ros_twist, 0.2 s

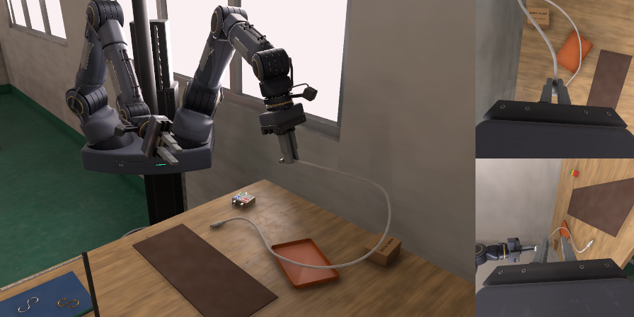R 497 169 192, 76 61 -25, -1 -36 -93, 26. L 577 462 216, 20 22 -95, 72 -70 -1, 9. Camera 1494 346 632, -91 -1 -41, -1 100 -2

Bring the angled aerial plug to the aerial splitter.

right_twist: {linear: {x: 0.005, y: 0.029, z: -0.006}, angular: {x: 0.25, y: -0.16, z: -0.11}}
right_gripper: {position: 0.026}
left_twist: {linear: {x: -0.018, y: -0.239, z: -0.036}, angular: {x: -0.54, y: 0.14, z: 0.37}}
left_gripper: {position: 0.000}
